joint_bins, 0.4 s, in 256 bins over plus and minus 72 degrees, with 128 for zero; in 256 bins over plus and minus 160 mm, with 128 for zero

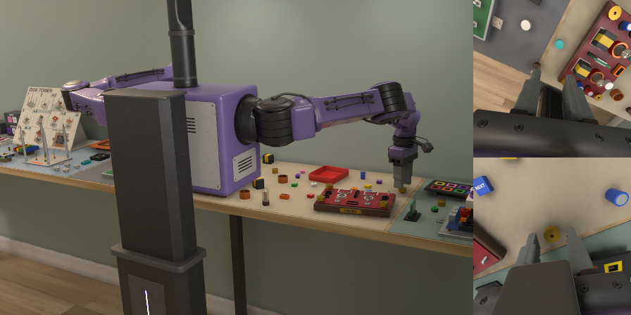R joints 98 46 57 62 -48 -83 -41, 606 -402 36, 0 0 -100, 97 -24 0, 39. L joints 101 80 89 130 -42 -119 -70, 385 289 182, 0 0 -100, 32 -95 0, 32. Torso joints 720. Base. Camera -993 -823 600, 80 53 -28, 53 -84 -5

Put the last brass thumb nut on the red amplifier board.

127 128 128 127 128 129 127 106 128 128 128 128 128 128 128 87 128 128 128 128
